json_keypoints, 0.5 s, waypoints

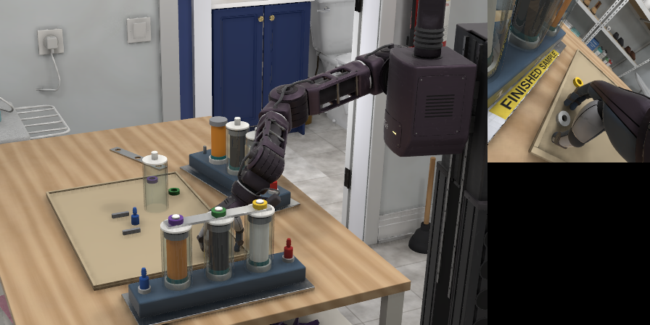R 549 208 20, -1 0 -100, 99 13 -1, 47, tips 12 9 104, 20 68 105, 6 69 105, -8 34 55, -18 33 50. Base. Camera 755 1713 847, -15 -91 -38, -99 16 1
{"arm": {"points": [549.8, 208.5, 140.3, 516.2, 204.1, 20.4, 582.2, 212.8, 20.1], "thumb": [12.4, 9.4, 104.5], "index": [20.1, 67.9, 105.4], "middle": [5.5, 69.2, 105.2], "ring": [-8.4, 33.6, 55.4], "little": [-18.0, 33.0, 50.0]}, "base": [0.0, 0.0, 0.000]}

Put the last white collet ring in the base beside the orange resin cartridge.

{"arm": {"points": [549.9, 209.0, 138.9, 523.2, 205.5, 19.1, 575.0, 212.3, 18.8], "thumb": [12.4, 16.7, 104.5], "index": [20.1, 58.6, 105.4], "middle": [5.5, 62.6, 105.3], "little": [-18.1, 33.0, 49.5]}, "base": [0.1, 0.0, 0.000]}
